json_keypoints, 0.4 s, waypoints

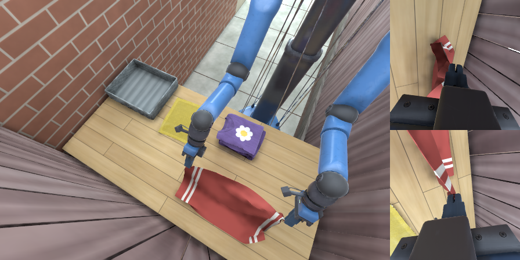R 693 -218 230, 53 1 -85, 85 1 53, 2. L 691 211 230, 53 0 -85, 85 1 53, 2. Base. Camera 828 -82 977, -34 -23 -91, -50 86 -3
{"right": {"points": [628.7, -219.3, 331.2, 683.5, -218.1, 223.9, 702.0, -218.0, 235.6]}, "left": {"points": [627.3, 210.6, 331.9, 700.5, 210.7, 236.3, 682.1, 210.6, 224.7]}, "base": [0.0, 0.0, 0.000]}

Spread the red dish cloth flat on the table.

{"right": {"points": [602.9, -219.2, 307.5, 655.6, -218.1, 199.0, 677.1, -217.9, 212.3]}, "left": {"points": [600.5, 210.5, 307.6, 673.8, 210.6, 211.9, 653.9, 210.4, 199.5]}, "base": [0.1, 0.2, 0.000]}
